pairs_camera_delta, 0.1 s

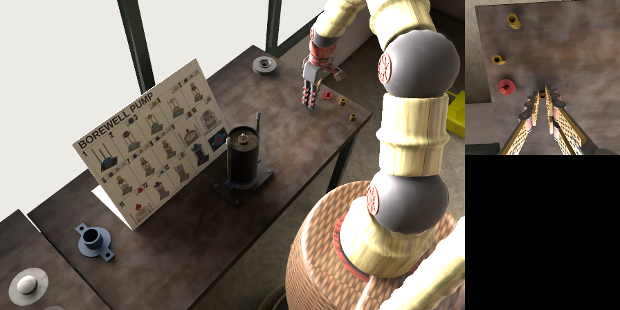R 266 -184 1411, 1 58 81, -67 60 -43, 13. Base. Camera 1060, -1 -59 -81

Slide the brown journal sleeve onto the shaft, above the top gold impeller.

position x=+0 y=-15 z=-22 grip=-13 | base forward=+0 left=+0 turn_left=+0.0
